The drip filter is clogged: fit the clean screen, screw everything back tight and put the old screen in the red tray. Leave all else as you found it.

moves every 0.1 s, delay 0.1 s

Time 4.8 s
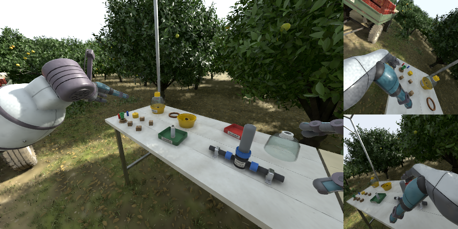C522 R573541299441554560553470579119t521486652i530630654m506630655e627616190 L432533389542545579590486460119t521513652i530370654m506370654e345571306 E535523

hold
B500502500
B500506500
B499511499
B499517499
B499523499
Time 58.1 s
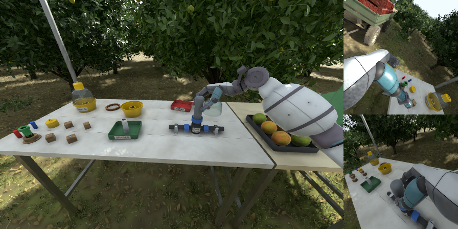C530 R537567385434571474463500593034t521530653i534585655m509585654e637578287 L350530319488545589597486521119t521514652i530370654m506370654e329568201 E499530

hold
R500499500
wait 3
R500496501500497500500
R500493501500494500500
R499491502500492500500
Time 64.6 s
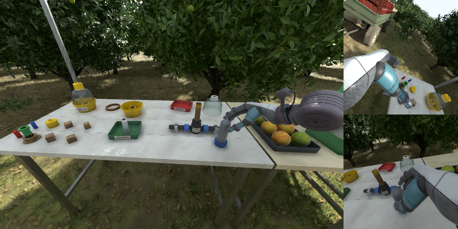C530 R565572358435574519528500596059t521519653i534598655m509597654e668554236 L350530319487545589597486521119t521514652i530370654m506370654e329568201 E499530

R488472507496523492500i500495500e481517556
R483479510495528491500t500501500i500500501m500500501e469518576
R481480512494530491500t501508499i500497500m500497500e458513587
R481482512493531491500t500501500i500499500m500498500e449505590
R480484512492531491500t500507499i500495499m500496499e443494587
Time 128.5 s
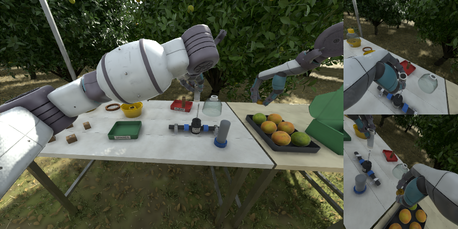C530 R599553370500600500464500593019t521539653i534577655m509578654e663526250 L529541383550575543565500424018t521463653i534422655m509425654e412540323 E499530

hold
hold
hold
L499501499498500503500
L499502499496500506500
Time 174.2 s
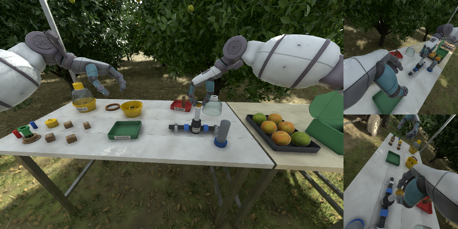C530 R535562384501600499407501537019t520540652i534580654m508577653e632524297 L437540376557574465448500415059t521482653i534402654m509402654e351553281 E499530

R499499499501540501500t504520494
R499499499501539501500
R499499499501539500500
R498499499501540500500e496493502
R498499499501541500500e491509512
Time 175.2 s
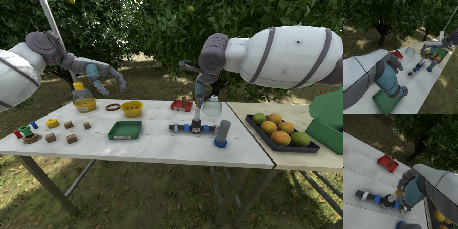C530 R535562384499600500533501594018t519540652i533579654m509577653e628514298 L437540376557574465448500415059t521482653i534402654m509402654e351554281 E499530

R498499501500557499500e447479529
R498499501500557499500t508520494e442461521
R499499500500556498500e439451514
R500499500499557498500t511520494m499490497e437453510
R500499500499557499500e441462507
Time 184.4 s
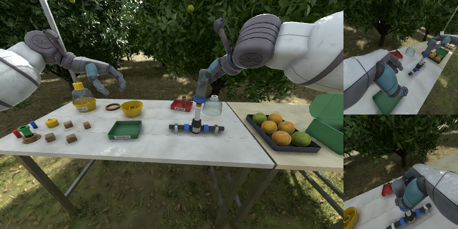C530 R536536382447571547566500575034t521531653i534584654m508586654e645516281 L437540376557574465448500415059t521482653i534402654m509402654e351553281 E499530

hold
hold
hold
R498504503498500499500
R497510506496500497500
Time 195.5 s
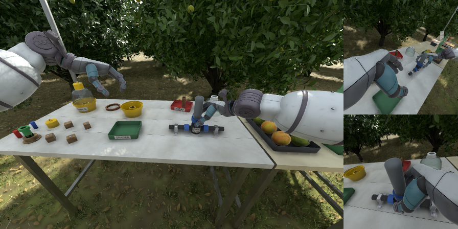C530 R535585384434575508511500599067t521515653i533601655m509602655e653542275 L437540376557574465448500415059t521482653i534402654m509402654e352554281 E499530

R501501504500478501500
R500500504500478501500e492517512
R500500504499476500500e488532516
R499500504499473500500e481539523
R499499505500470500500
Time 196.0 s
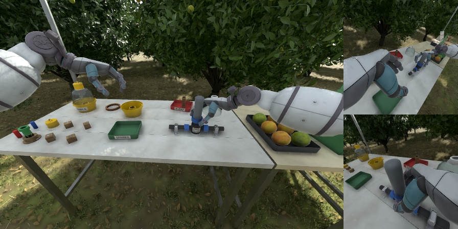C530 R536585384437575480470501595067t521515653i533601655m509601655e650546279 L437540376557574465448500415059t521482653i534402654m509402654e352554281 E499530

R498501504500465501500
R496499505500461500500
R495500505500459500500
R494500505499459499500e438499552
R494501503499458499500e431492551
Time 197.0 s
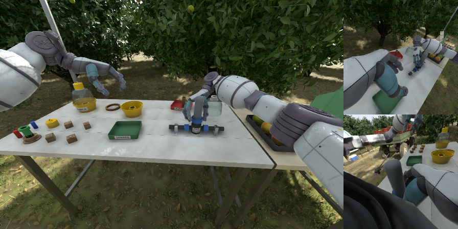C530 R534585385504575434400497491054t521520653i533595655m509594655e595552321 L437540376557574465448500415059t521482653i534402654m509402654e352553281 E499530

R501499500500497497500t500499500i500498500m500499500
R502499500500504498500t500509499i500495499m500494498
R504500500500519499500t502521496i499489497m500488496
R506500500500533499500t503530494i499485497m499484495e566508473
R508500499500541500500t503530493i499487497m499487496e580509461
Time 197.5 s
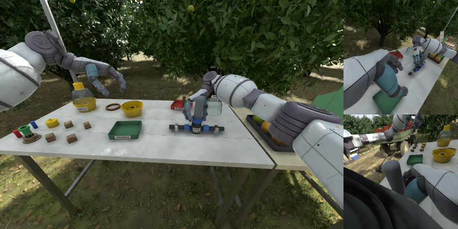C530 R535585385499574433400500501050t522521653i534591654m509591654e594550322 L437540376558574465448500415059t521482653i534402654m509402654e352554281 E499530

R508500497500542501500t502531493i498485497m499485496e579508455
R507500496500543501500t503530493e576505449
R506500496500543501500m500484496e570500446
R505500495500543501500e562495446
R505500494501542501500e553489448
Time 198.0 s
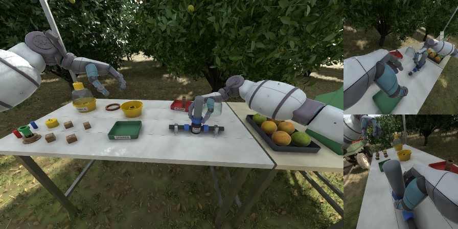C530 R535585385455574451427501568049t521522653i534591655m509592654e630553300 L437540376558574465448500415059t521482653i534402654m509402654e352554281 E499530

R503500494501537501500
R502500494500532501500
R501501495500529500500
R500500495500526500500
R500500494500524501500
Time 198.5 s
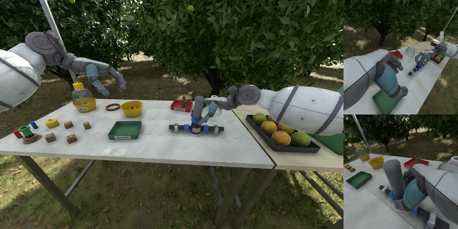C530 R536585385435575485478500597049t521523653i534591655m509592655e649546280 L437541376558574465448500415059t521482653i534402654m509402654e352554281 E499530

R500501494500523501500
R499500494500523500500e505506492
R498500494500525500500e502523496
R498500495501527500500e497530502
R497500494501530501500e492525509
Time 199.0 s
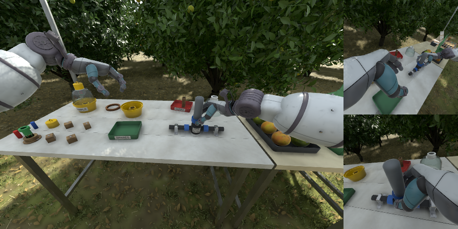C530 R536585384435575513520500598049t521523653i534592655m509593655e653546274 L437541376557574465448500415059t521482653i534402654m509402654e352554281 E499530

R496500494500535501500e485516520
R495500494500539501500e474511533
R494499495501541500500e464510544
R494499495501542500500e453509551
R493499496500542500500e445508554
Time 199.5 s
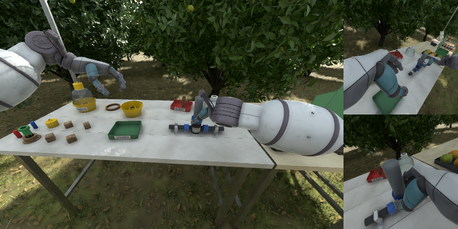C530 R535585383456574550575500566049t521523653i534592655m509592655e643555286 L437540376557574465448500415059t521482653i534402654m509402654e352553281 E499530

R493498497500536500500e446507547
R495498498500521500500e467504527
Rt505529494m500483495
hold
hold
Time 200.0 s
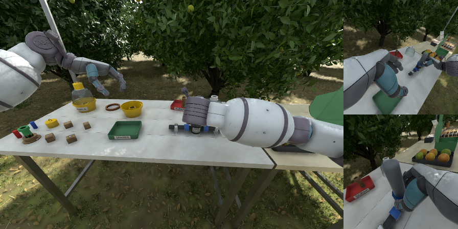C530 R535585383479575563595500531049t521523653i534592655m509592655e625558303 L437540376557574465448500415059t521482653i534402654m509402654e352554281 E499530

R498498500501502500500t502518497i499490498m499489497
R498498500501504500500t500503500i500498500m500498500
R498498500501501500500t499500500i500501500m500501500
R499499500501495500500t500500499
R502499501500481500500t500499500i500501500m500501500
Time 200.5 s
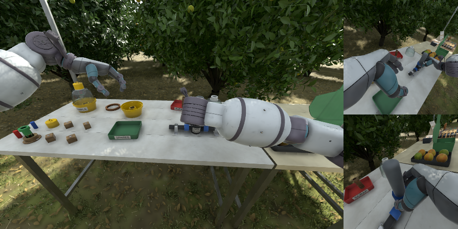C530 R535585383481575564596500529053t521522653i534594655m509595655e624558304 L437540376557574465448500415059t521482653i534402654m509402654e352554281 E499530

R504499502500467501500e547490460
R505499502500460501500t500496500i500503500m500502500e555489449
R505499502500458501500t501494500i500506500m500506500e551491447
R504499503501458501500t501494500i499507499m500508499e542491451
R504500504501459501500i499504499m500504499e532490460
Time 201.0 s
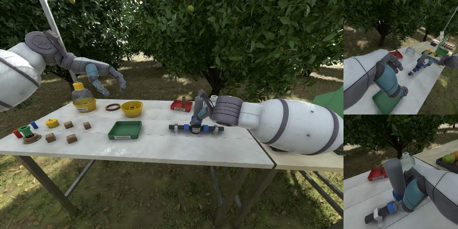C530 R535585383449575541563500578062t521517653i534599655m509600655e643554286 L437540376557574465448500415059t521482653i534402654m509402654e351554281 E499530

R504499504501463501500e521489472
R503498504500469501500m500499500e512487484
R502498504500472501500e505486494
R502499504500474501500e501489500
R502500505500476501500t500501500m500499500
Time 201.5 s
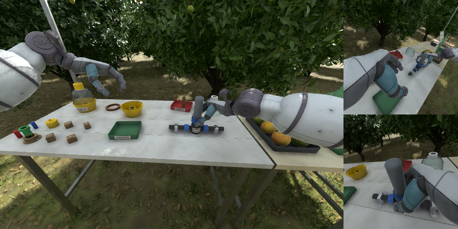C530 R535585383434575505508500600067t522514653i533601654m509602654e652548275 L437540376557574465448500415059t521482653i534402654m509402654e352553281 E499530

R501499505500476501500
R500499505500474501500e487521516
R499500504500472500500e480536522
R499501504500470500500e474540526
R498501505500466500500e465529535
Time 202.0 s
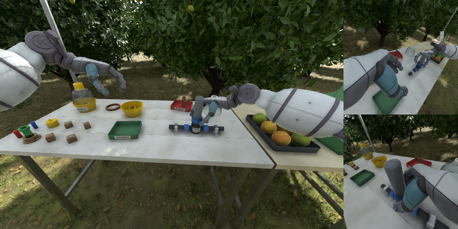C530 R536585384439575475463500593066t522515653i533601654m509601654e648554281 L437540376557574465448500415059t521482653i534402654m509402654e352554281 E499530

R497500505500462500500e455516545
R495500505499459500500e446506551
R494500504499458499500e438498553
R494500504499458499500e432489552
R494499503500458499500t500501500i500499500m500499500e428481549
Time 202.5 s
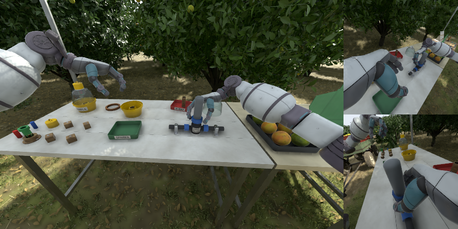C530 R535585385467574442412499548066t522515653i533601654m509601654e625563303 L437540376557574465448500415059t521482653i534402654m509402654e352554281 E499530

R494499502500458498500t500504500i500495500m500496500e423478545
R493499501500459497500t500508500i500492500m500492500e420476539
R494499500500469497500t500510500i500490500m500490500e440475526
R497499500500483497500t500502500i500499500m500499500e468477513
R502499500500495498500t500510499i500498500m500498499
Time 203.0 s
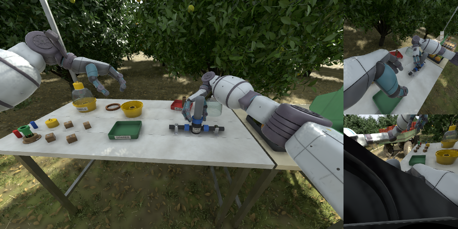C530 R534585385508575434401498487053t522520654i533593654m509593654e590553323 L437540376557574465448500415059t521482653i534402654m509402654e352553281 E499530

R502499500500502498500t501520497i499493499m500493498
R503500500500516499500t502528494i499487498m500487496e532501489
R505500500500531499500
R507500499500540500500t502530493i499486497m499485496
R507499498500542501500e579509456
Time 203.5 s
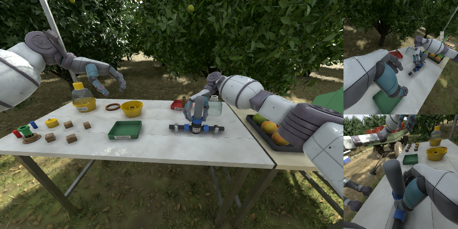C530 R535585385492574434401501513049t521523653i534592654m509593654e600551319 L437540376558574465448500415059t521482653i534402654m509402654e352554281 E499530

R506500497501542501500t503529493m499484496e576504451
R505500496501543501500e571501447
R505500495500543501500e563497446
R504500495500542501500e554490448
R503500495501538501500e542485456
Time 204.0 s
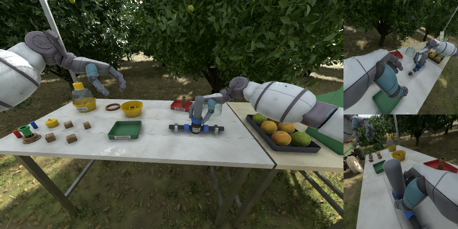C530 R535585385450575456435501576049t521523653i534592654m509593654e635553295 L437540376558574465448500415059t521482653i534402654m509402654e351554281 E499530

R502500495501533501500e532484463
R502500495501529501500e523481472
R501500495500526501500
R500500495500524500500
R500500495500523500500
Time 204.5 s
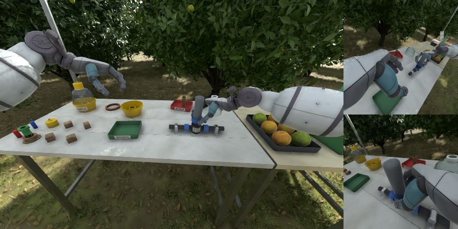C530 R536585384434574489484501599049t521524653i534592654m508593654e651544278 L437540376558574465448500415059t521482653i534402654m509402654e352554281 E499530

R499500495501523500500e505506492
R498500495501524500500e503521495
R498500495500527500500e499529500
R498500495500529500500e492527508
R497500495500534500500e487521517
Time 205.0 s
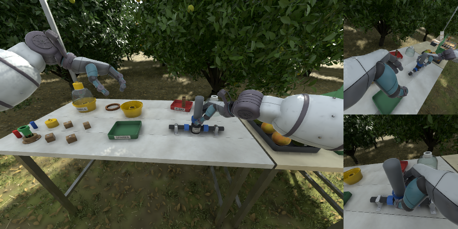C530 R536585383436575518528501596049t521524653i534593654m508594654e653548274 L437540376557574465448500415059t521482653i534402654m509402654e351554281 E499530

R496500495501539501500e478514529
R495499495501542501500e466510542
R495499496500542500500e455509550
R494499497500542500500e446509554
R494498497500538499500t504529493i498485497e443508550
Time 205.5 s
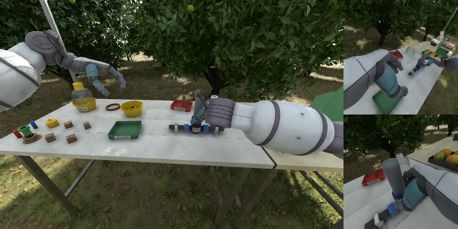C530 R535586383462574555583501556049t521524653i534592654m509593654e640556290 L437540376557574465448500415059t521482653i534402654m509402654e352554281 E499530

R496498498500524499500e462505531
R498498499500510499500
hold
hold
R499498499500502500500t503520496i499489498m500489497
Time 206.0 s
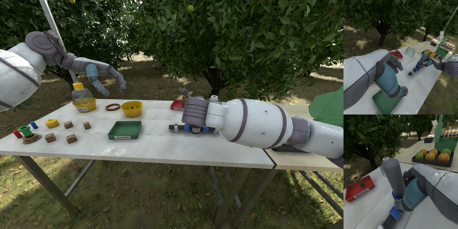C530 R535586383480575564595500530049t521524653i534592654m508593654e624559304 L437540376557574465448500415059t521482653i534402654m509402654e351554281 E499530

R499498499500503500500t501506499i500497499m500497499
R499498500501501500500t500499500i500501500m500501500
R500498500501495501500
R503499500500481500500t501499500
R505500501500468500500i500501500m500500499e548491460
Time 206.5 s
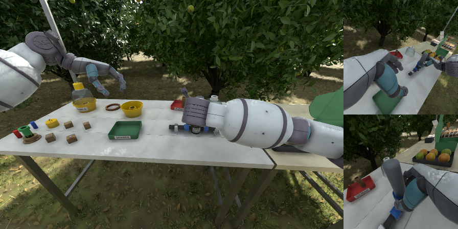C530 R535585383477574563594500534053t521522653i534595654m508596654e625559303 L437540376557574465448500415059t521482653i534402654m509402654e352554281 E499530

R506501502500460500500t500497500i500503500m500502500e555490449
R505500503500458500500t500492500i500507500m500507500e550490448
R504500503500458500500m501508500e542490452
R504500504500459501500t500495500i500503500m501504500e532489460
R504500504500463501500t500499500m501500500e521489472
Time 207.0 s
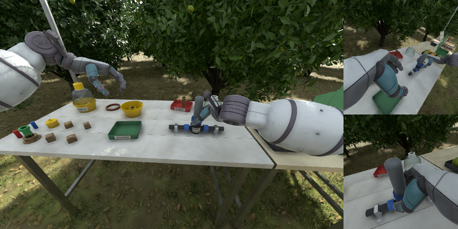C530 R535586383444575533550500586067t522515653i534601654m509603654e647554282 L437540376557574465448500415059t521482653i534402654m509402654e351554281 E499530

R504499504500469502500m500498500e512485484
R502499503500472501500e506486493
R502500504500474501500
R502499505500475501500
R501500505500476501500
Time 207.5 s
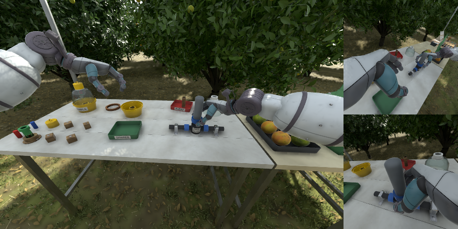C530 R535585384434575500499500600067t521514653i534601654m509602654e653548275 L437540376557574465448500415059t521482653i534402654m509402654e352554281 E499530

R500500505500475500500e488519515
R499500505500472500500e480535522
R499501505499470500500e473538528
R498501505499466501500
R497500505499462500500
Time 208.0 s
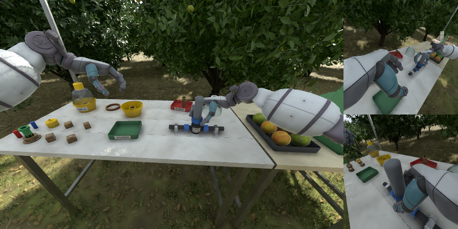C530 R536585384442575468452500588067t521514653i534601654m509601654e645559284 L437540376557574465448500415059t521482653i534402654m509402654e351554281 E499530

R495499504500459500500
R494500504500458499500
R494500503499458499500e432488553
R494500503499458498500t500501500i500499500e428478549
R494499502500458498500t500505500i500495500m500496500e423476545
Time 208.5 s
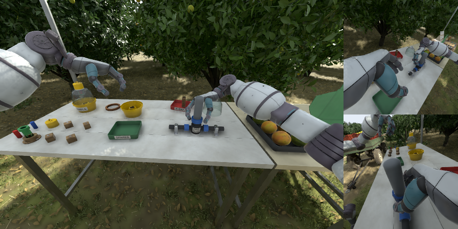C530 R535585385476574437406499534067t521514653i534601654m509601654e618562308 L437540376557574465448500415059t521482653i534402654m509402654e352554281 E499530

R493499501500459498500t500508500i500492500m500492500e421476539
R495499500499469498500t500511500i500490500m500490500e440475526
R497499500499483497500t500509500i500495500m500495500e466478514
R501499500500495498500t499499500i500495500m500496500
R502499500500503498500t500507499i499496499m500497499
